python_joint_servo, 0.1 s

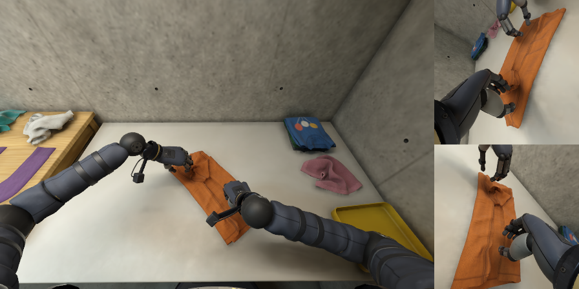R joints 24 32 -67 131 3 -88 57, 368 -48 62, 2 0 -100, 96 28 2, 26, tips 15 26 124, 22 67 125, 4 67 125, -12 68 122, -27 70 109. L joints 40 47 -54 102 79 -57 -50, 499 148 72, 18 -1 -98, -10 99 -3, 33, tips 15 -23 124, 21 -70 125, 4 -71 125, -12 -71 122, -27 -73 109. Torso joints 718. Base. Head 0 49. Camera 128 0 647, 66 0 -75, 0 -100 0
right.servo_j([0.424, 0.555, -1.164, 2.290, 0.057, -1.541, 1.003])
right.gripper.move(0.026)
right.move_thumb(0.015, 0.026, 0.124)
right.move_index(0.022, 0.067, 0.125)
right.move_middle(0.004, 0.067, 0.125)
right.move_ring(-0.012, 0.068, 0.122)
right.move_little(-0.027, 0.070, 0.109)
left.servo_j([0.695, 0.825, -0.942, 1.776, 1.380, -0.993, -0.871])
left.gripper.move(0.033)
left.move_thumb(0.015, -0.023, 0.124)
left.move_index(0.021, -0.070, 0.125)
left.move_middle(0.004, -0.071, 0.125)
left.move_ring(-0.012, -0.071, 0.122)
left.move_little(-0.027, -0.073, 0.109)
torso.move(0.718)
base.move(0.000, 0.000, 0.000)
head.move(-0.001, 0.850)

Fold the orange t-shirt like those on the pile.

right.servo_j([0.469, 0.589, -1.152, 2.298, 0.132, -1.515, 0.964])
right.gripper.move(0.027)
right.move_thumb(0.016, 0.026, 0.125)
right.move_index(0.021, 0.068, 0.125)
right.move_little(-0.028, 0.071, 0.109)
left.servo_j([0.705, 0.836, -0.930, 1.770, 1.385, -1.006, -0.822])
left.move_index(0.021, -0.071, 0.125)
left.move_ring(-0.012, -0.071, 0.121)
